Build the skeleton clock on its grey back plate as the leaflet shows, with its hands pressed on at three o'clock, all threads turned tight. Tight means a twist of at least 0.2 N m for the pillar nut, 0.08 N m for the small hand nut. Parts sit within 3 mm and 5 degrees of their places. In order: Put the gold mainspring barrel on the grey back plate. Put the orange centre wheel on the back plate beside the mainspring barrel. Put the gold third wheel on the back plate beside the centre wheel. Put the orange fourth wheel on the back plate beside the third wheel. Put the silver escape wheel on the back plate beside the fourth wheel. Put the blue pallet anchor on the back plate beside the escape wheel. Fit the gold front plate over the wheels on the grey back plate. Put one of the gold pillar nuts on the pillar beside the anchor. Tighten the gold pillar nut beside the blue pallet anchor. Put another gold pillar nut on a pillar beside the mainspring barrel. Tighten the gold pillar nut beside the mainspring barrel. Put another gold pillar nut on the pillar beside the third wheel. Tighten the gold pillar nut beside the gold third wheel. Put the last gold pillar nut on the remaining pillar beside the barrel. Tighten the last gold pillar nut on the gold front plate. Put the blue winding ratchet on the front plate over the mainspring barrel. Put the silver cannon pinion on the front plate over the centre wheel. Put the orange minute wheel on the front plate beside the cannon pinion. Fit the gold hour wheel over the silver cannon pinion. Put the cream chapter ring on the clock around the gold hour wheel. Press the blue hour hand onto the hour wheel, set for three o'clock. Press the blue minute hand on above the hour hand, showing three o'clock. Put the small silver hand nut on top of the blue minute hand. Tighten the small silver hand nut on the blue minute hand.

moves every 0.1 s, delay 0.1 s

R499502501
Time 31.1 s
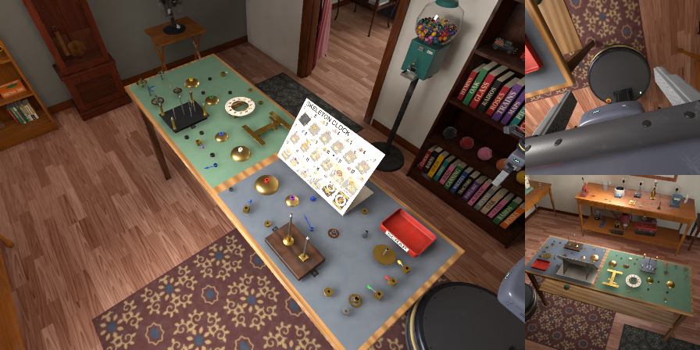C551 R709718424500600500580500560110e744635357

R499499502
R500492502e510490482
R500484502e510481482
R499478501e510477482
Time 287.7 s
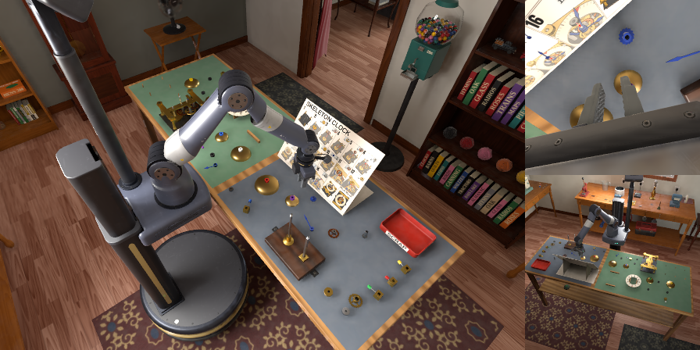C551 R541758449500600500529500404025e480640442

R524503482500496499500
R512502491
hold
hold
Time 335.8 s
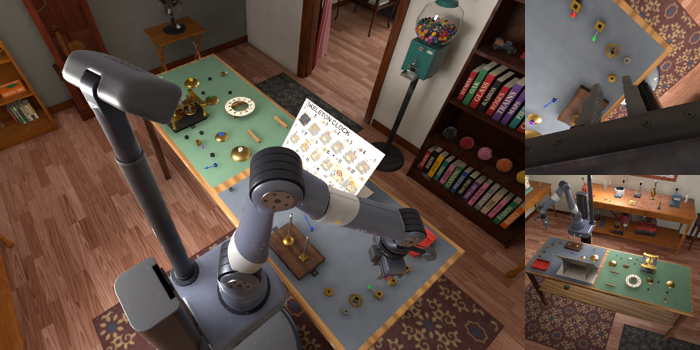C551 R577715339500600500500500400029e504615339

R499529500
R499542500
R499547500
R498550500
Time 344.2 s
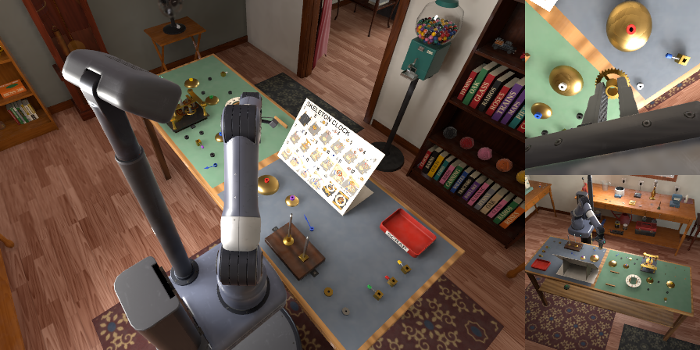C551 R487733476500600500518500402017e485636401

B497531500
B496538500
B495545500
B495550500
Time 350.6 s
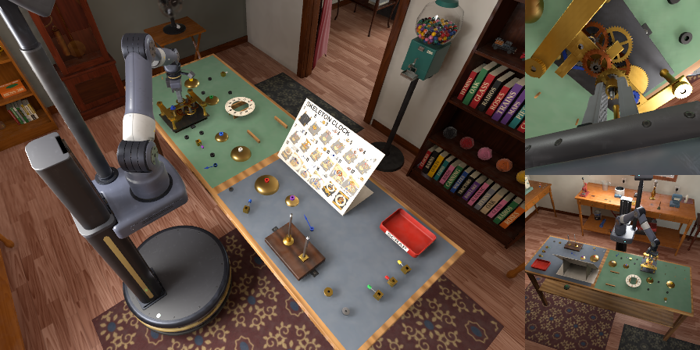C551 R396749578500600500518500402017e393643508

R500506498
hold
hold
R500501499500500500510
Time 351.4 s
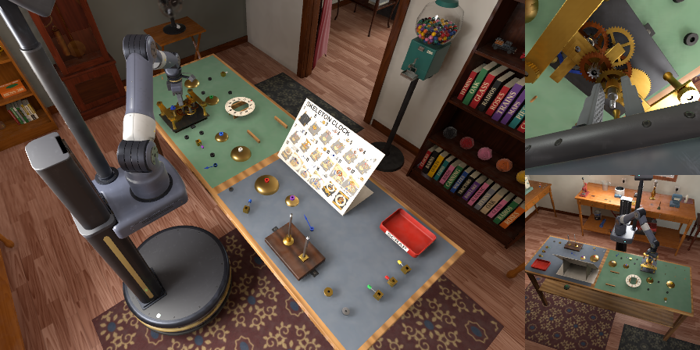C551 R396752578500600500518500402026e394644509

R500483498
R503472499500502500517
R508463500500504500500
R517467501500509500500
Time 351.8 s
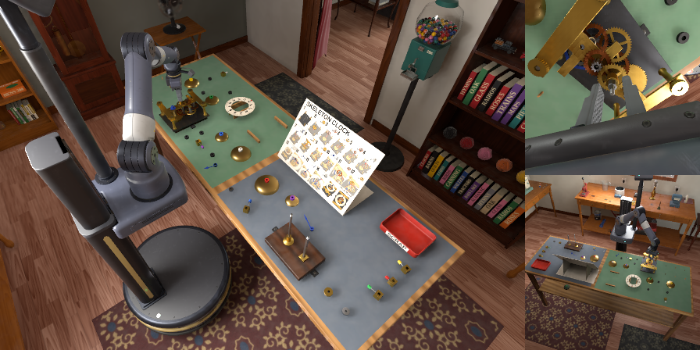C551 R397743578500600500516500401033e394641507

R527482501500514500500
R533498502500517500500
R535506503500518500500
R535510503500519500500
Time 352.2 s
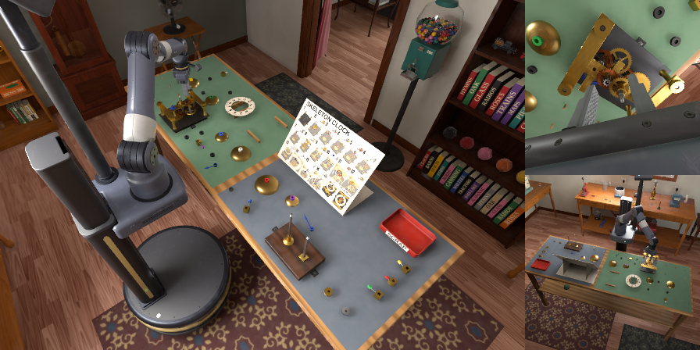C551 R408737580500600500495500400043e398639504

R534510502500518500500
R534509502500518499500
R534509502501518499500
R535511502501519500500
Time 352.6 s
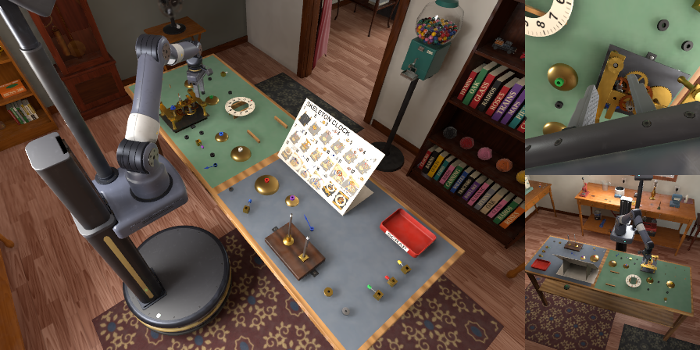C551 R423741581500600500468500405043e406643507

R535513502500518500500
R534515503500518500500
R534518503500518499500
R535522503501518499500
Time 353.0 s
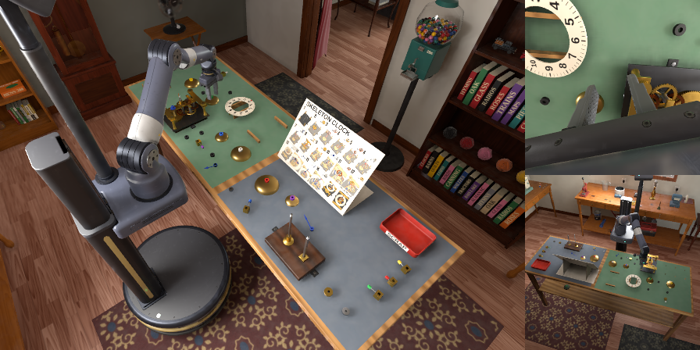C551 R439746583499600500443500418043e414649510

R534524502501518500500
R531523502500517500500
R525519502500514499500
R517513501501509499500
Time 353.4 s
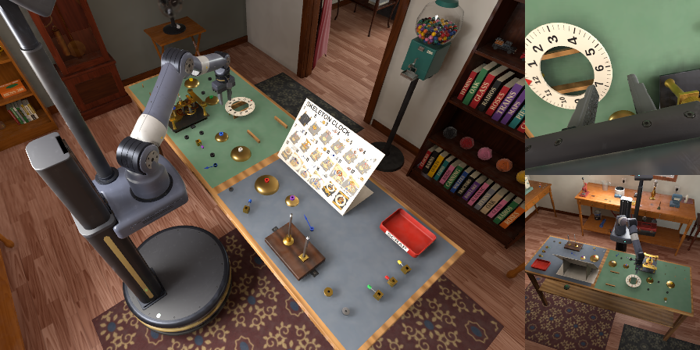C551 R453756584500600500424499435043e422659513

R507505499
hold
R500500499500500500500
hold
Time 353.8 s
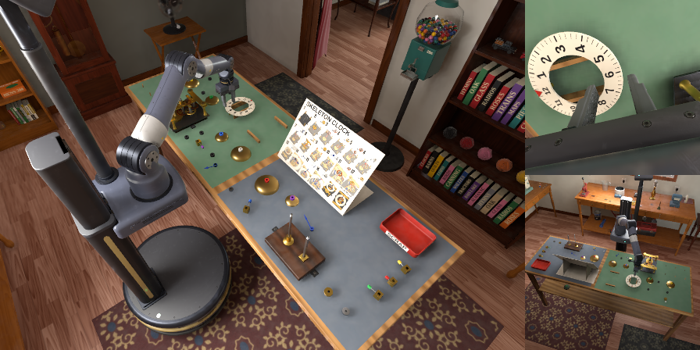C551 R456759584500600501421500439043e425663514

hold
R500510499500501500500
R499521498
R499523498500501500500
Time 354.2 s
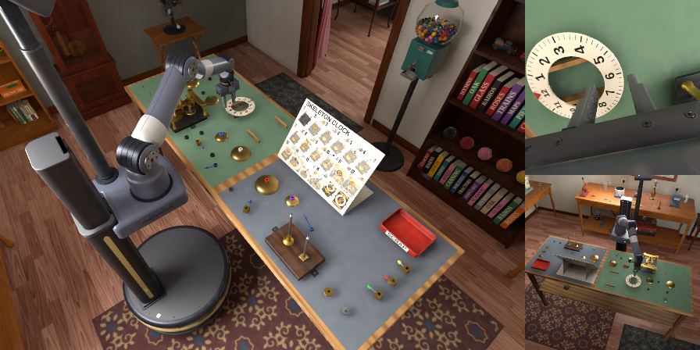C551 R456762584500600500420500440043e425664515

R500517499500501500500
R500514499
R500514498
R500509498
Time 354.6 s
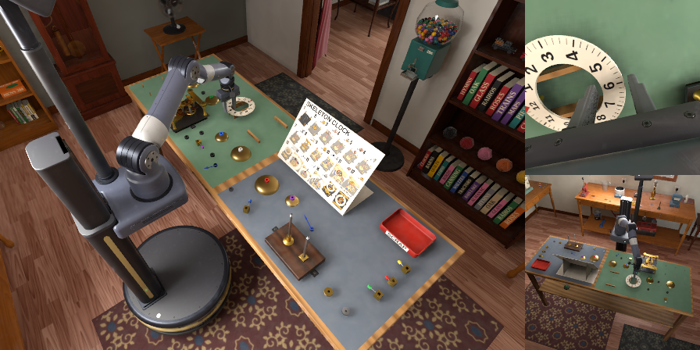C551 R456769584500600500419500441043e426669517

hold
hold
R499500499500500500477
hold
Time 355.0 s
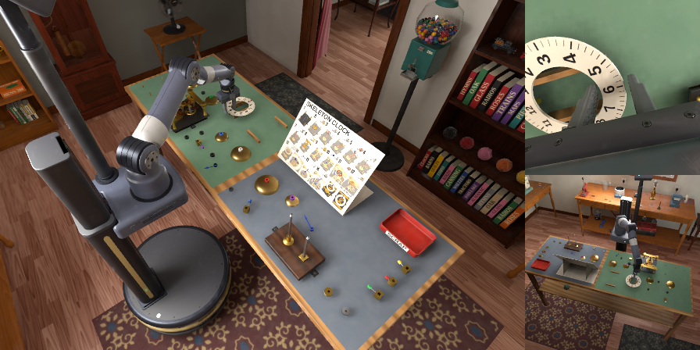C551 R456771584500600500419500441043e426670517

R500501499
hold
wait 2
R500488499
R499474498
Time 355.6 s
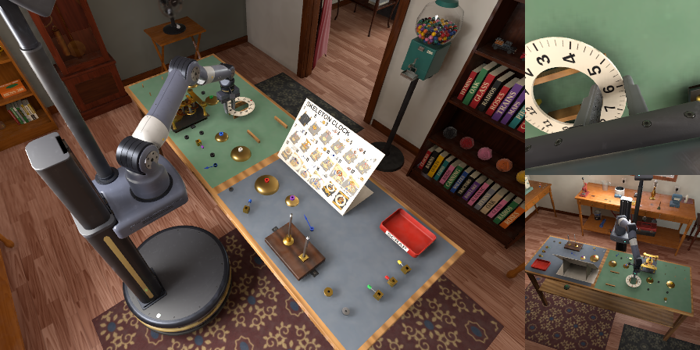C551 R456771584500600500419500441032e426670517

R494458497
R487451496
R475454494
R463460491
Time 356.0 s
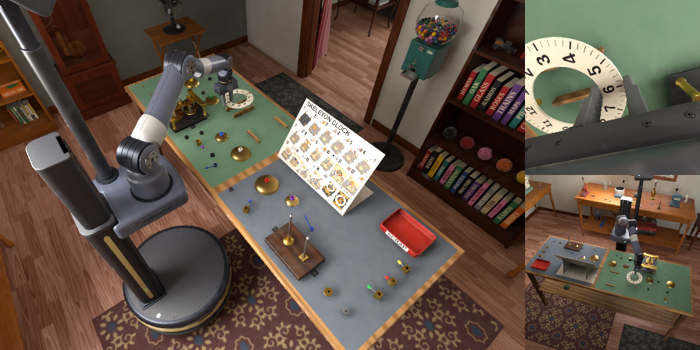C551 R453755584500600500419500441032e423660513

R457466489
R455469489
R453474489
R451478488
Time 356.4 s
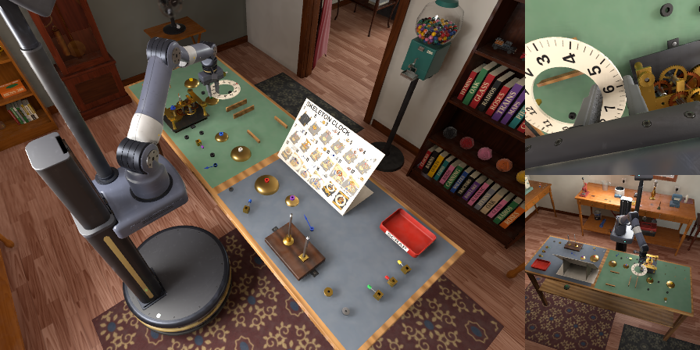C551 R436740580500600500419500441032e412645507

R449482488
R448483487
R447488487
R447494487501500500500
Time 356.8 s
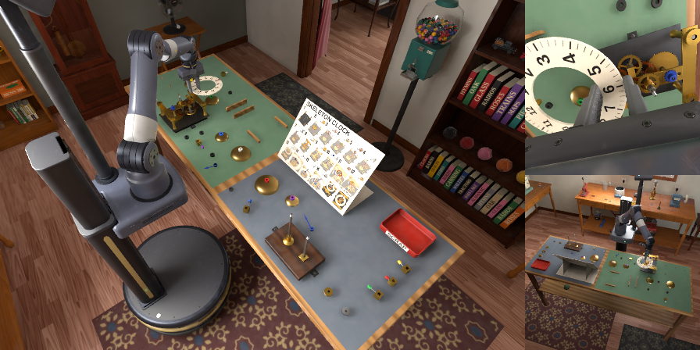C551 R414731575500600500419500441032e401636500

R445499487
R448504488
R457517490
R470531493
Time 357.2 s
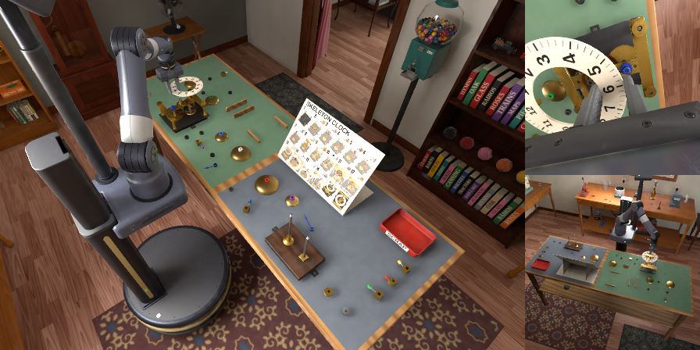C551 R391730571500600500419500441032e391631496

R486534496
R496529498
R500517498
hold
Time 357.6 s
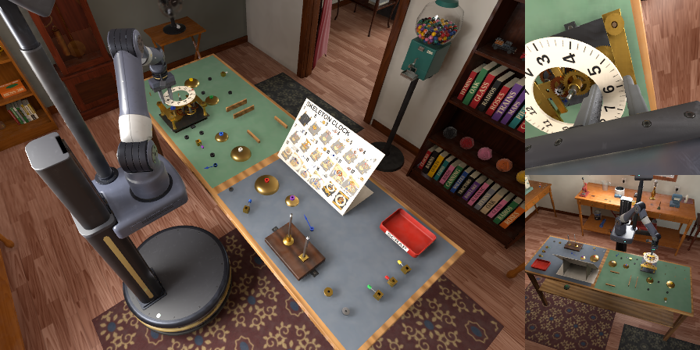C551 R383743569500600500419500441032e387635500

hold
hold
R501506500500500499500
R501512500500501499500
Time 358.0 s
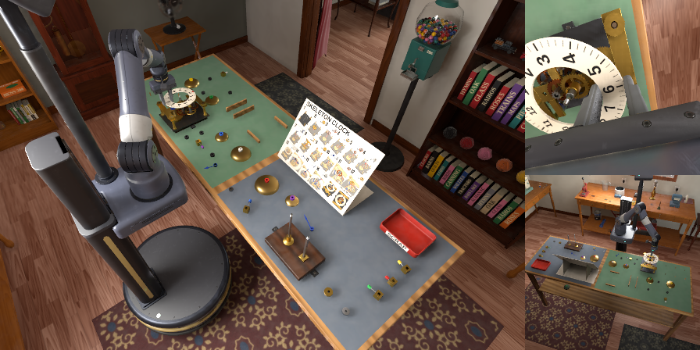C551 R383745569500600500419500441032e387635501

R500512499
R500508499
R500506499
R500505499
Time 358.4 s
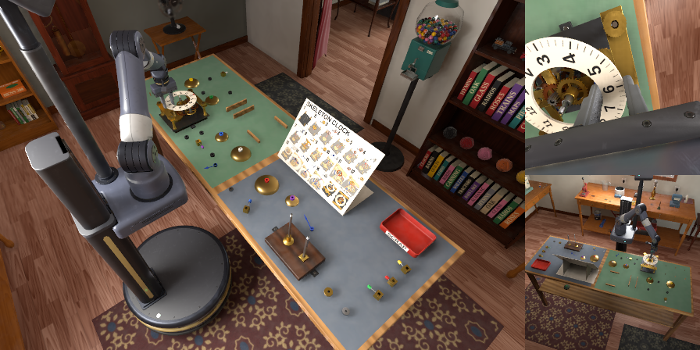C551 R383749569500600500419500441032e387637503

hold
hold
R501501499500500500510
R501501499500500500509
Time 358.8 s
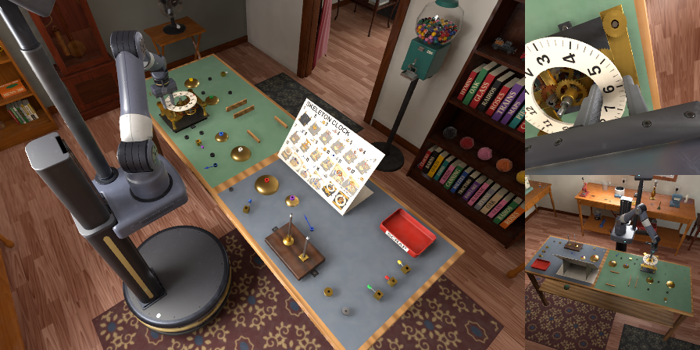C551 R383750569500600500419500441032e387638503

hold
hold
R499499498
R500490498
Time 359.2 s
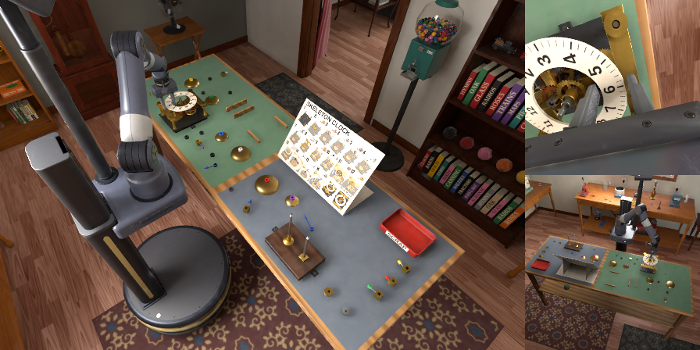C551 R383750569500600500419500442041e387638504

R501480497500500500489
R507474491500501500500
R514476482500502500500
R523489471500503500500
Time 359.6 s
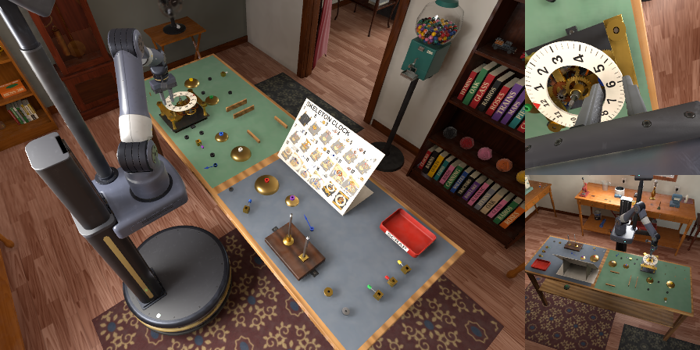C551 R385742567500600500418500442030e388634499

R529504464500503500500
R531511461500504500500
R531511460500504500500
R532512459500504500500
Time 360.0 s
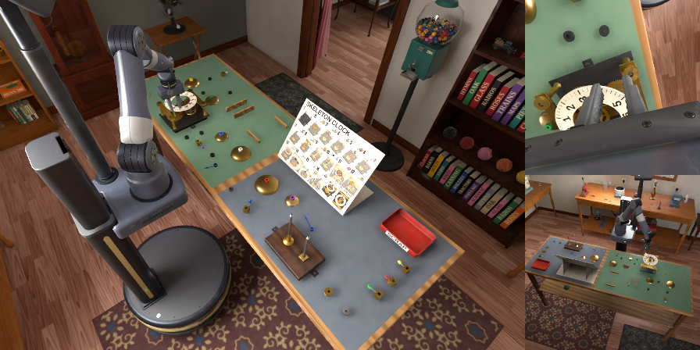C551 R397742552500600500415500447030e393627490

R531512461500504500500
R532511461500504500500
R532511460500504500500
R532512459500504499500
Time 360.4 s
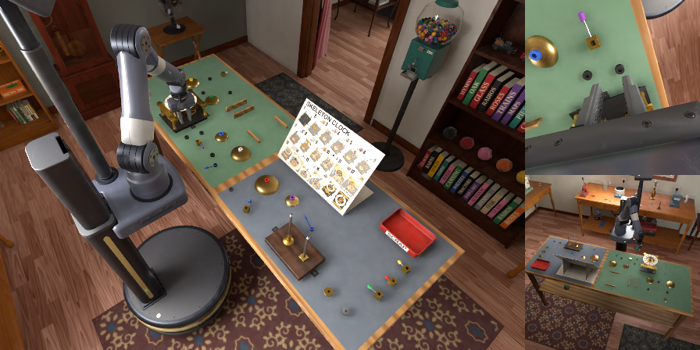C551 R411747535500600500412500452030e399623483

R531512460499504499500
R531511461499504500500
R531511461500504500500
R532512460500504500500
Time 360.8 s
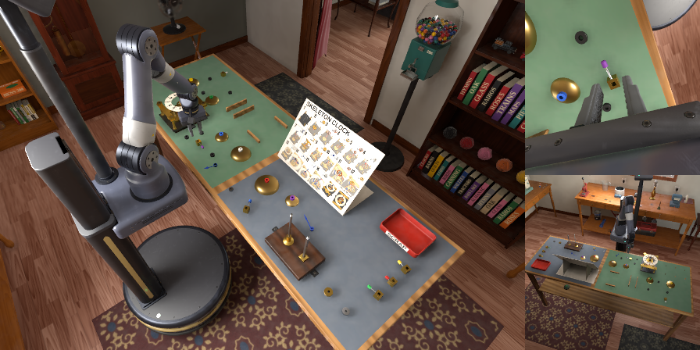C551 R425752518500600500410500457030e406622478

R532512461500504499500
R531511461500503499500
R529510464500503500500
R524509470500503500500
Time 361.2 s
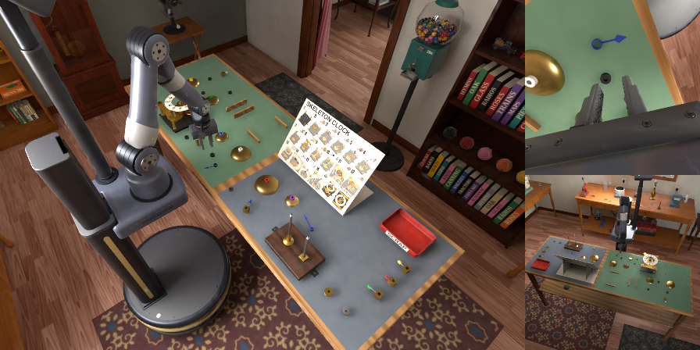C551 R438756501500600501407500462030e415622473

R518507478
R509504488499501499500
hold
hold
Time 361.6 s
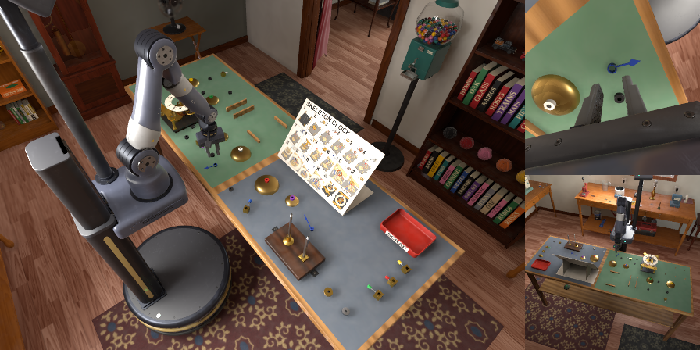C551 R444758494500600500406500465030e421623470

hold
R500515499501502500500
R500529499501503500500
R500534499500504500500
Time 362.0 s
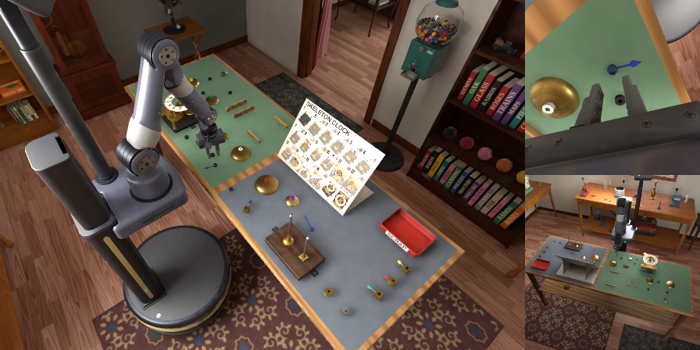C551 R444762494500600501406500467030e422624471

R500531500500503500500
R500525499500502500500
R500518499
R500510499
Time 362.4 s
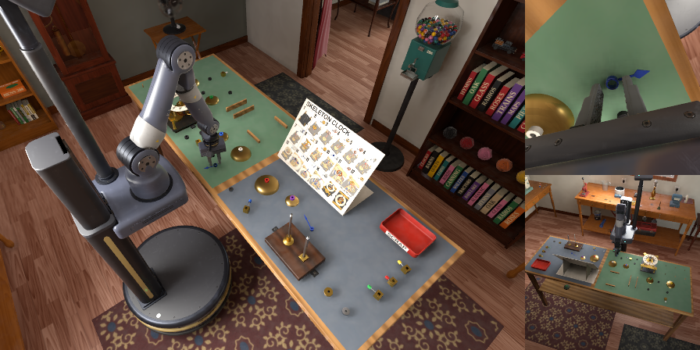C551 R444774494500600500405500470030e432633481

hold
hold
R500500499500500500479
R500501499
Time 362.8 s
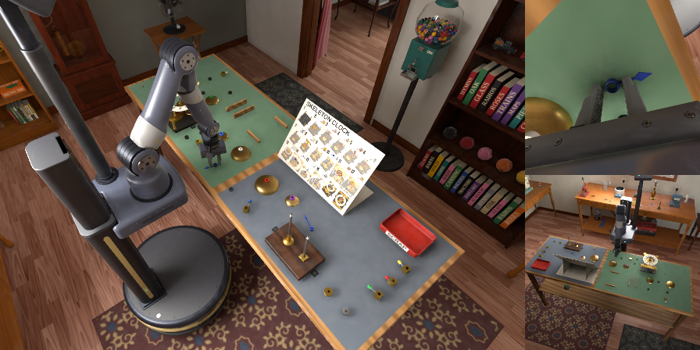C551 R444776494500600500405500470028e433635482

hold
hold
hold
hold
R500489498
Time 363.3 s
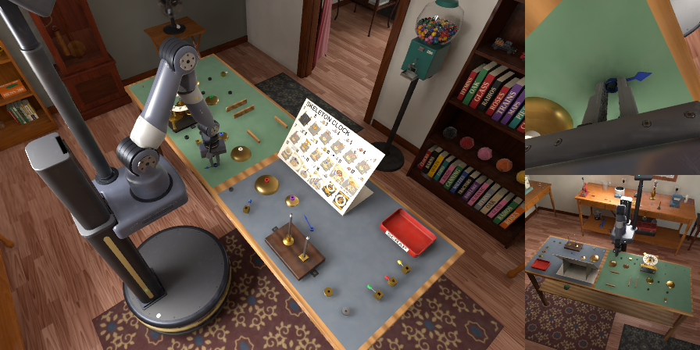C551 R444776494500600500405500470017e433635482

R499475499
R496463505501496500500
R492459512500491500500
R488468519500487500500
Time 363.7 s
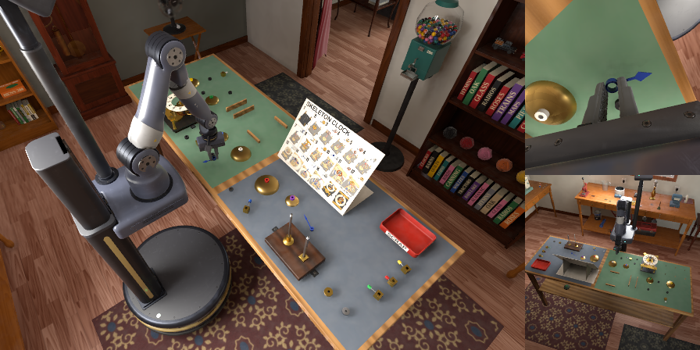C551 R443764496500600501406501466017e426627476

R485481525500483501500
R483488529500481501500
R483490529500480500500
R483490528501481500500
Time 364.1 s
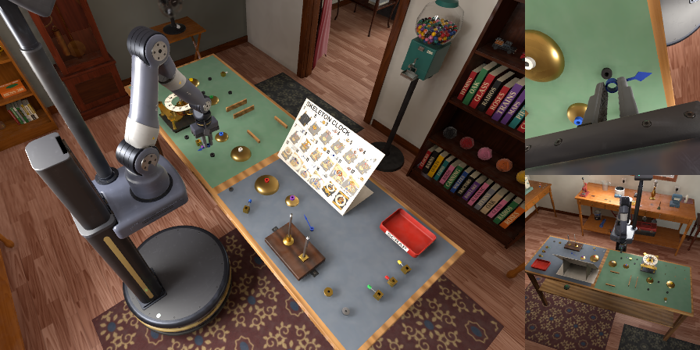C551 R437755507500600500417500444017e415622474

R483490529501481501500
R483490529500481501500
R483490528500481500500
R483489528501481500500
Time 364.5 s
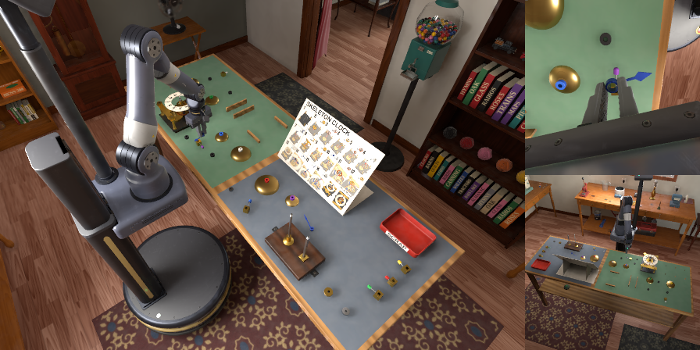C551 R429750520500600500437500422017e409622477

R484490528501481500500
R483490529500481500500
R483490528500481500500
R483489528500481501500
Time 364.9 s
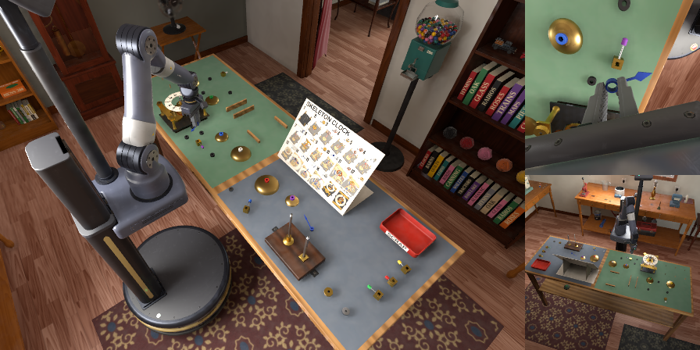C551 R422745533500600500462500408017e405623480

R484489528500481501500
R483489529501481500500
R483489529501481500500
R483489528500481500500
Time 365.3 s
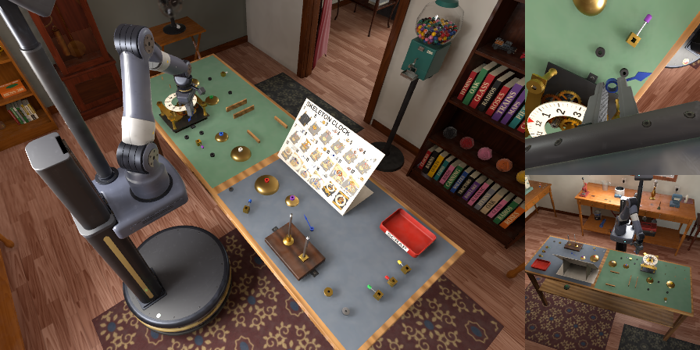C551 R414740546500600500489500401017e401624484

R483490528500481500500
R483490529500481500500
R484491528501481501500
R483494529501480501500
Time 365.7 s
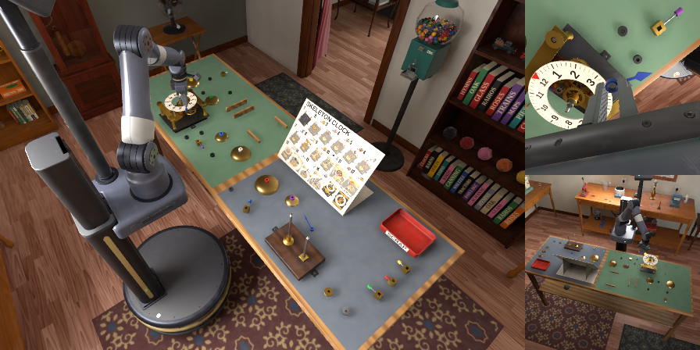C551 R407736559500600500518500402017e398627489

R483498528500481500500
R483501528500481500500
R484504528500481500500
R486508524501484500500
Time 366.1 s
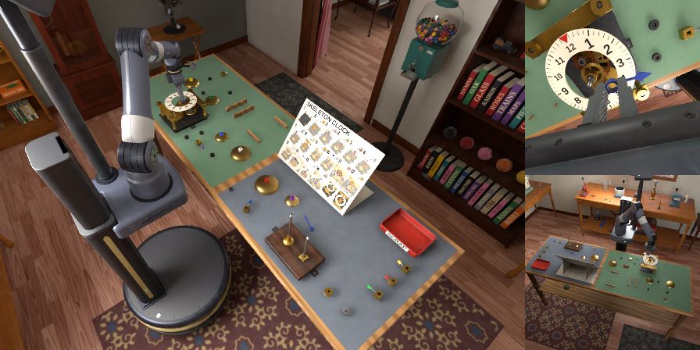C551 R400735571500600500546500411017e395632497

R488511519501487500500
R494507510
R498502502500498500500
hold
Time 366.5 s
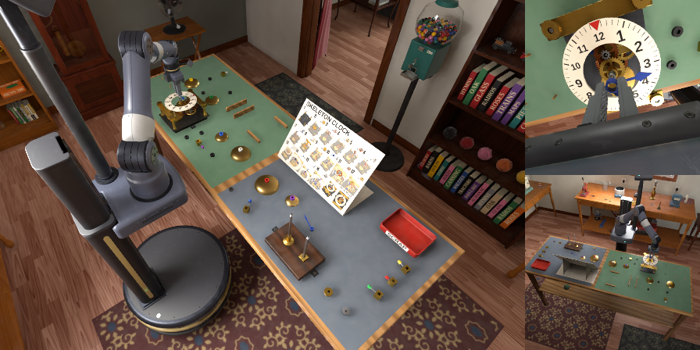C551 R396738578500600500559500419017e393638504

R500501498
hold
hold
R499508498
